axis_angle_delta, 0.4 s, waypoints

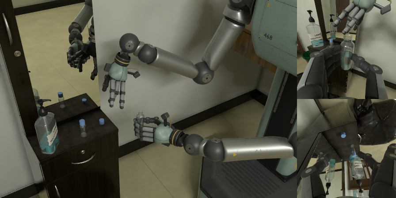R 608 -394 155, 41 -5 -91, 17 98 2, 68, tips 0 -49 145, 23 101 131, 0 36 147, -23 103 129. L 561 -216 109, 38 -92 -8, -92 -38 -4, 24, tips 0 21 144, 23 -20 146, 0 -20 146, -23 -20 146. Camera 1048 550 896, -45 -67 -59, -84 54 3

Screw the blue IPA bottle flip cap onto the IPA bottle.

right position: 1.3 -1.1 -3.9; rotation: -0.20 -0.02 -0.98 4.2; gripper: 4.5; thumb: 0.0 1.4 0.0; index: 0.0 0.2 -0.2; middle: 0.0 -1.1 0.0; ring: 0.0 0.0 0.0
left position: 5.6 3.7 -0.9; rotation: 0.02 0.09 1.00 6.6; gripper: 0.9; thumb: 0.0 -2.3 -1.0; index: 0.0 1.2 -0.4; middle: 0.0 1.4 -0.4; ring: 0.0 1.4 -0.5
